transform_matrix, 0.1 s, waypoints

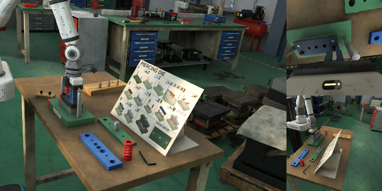R 398 -204 94, 0 0 -100, 4 -100 0, 11. Base. Camera 40 -1427 652, 47 80 -37, 88 -46 11
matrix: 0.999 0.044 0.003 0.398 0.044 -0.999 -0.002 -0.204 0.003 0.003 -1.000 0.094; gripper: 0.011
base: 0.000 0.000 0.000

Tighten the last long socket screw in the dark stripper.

matrix: 0.998 0.056 0.003 0.398 0.056 -0.998 -0.004 -0.204 0.003 0.004 -1.000 0.094; gripper: 0.023
